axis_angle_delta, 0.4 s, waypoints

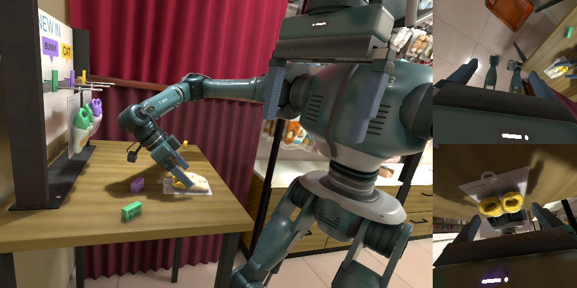R 357 -273 40, -65 31 -70, -44 -90 1, 110. L 417 81 274, 0 0 -100, 0 -100 0, 110. Base. Camera 688 231 304, -62 -74 -26, -78 61 14

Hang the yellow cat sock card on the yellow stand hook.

right position: -0.9 0.5 -2.0; rotation: 0.89 0.02 0.46 0.1; gripper: 7.0
left position: 0.0 0.0 0.0
base: 0.0 0.0 0.0
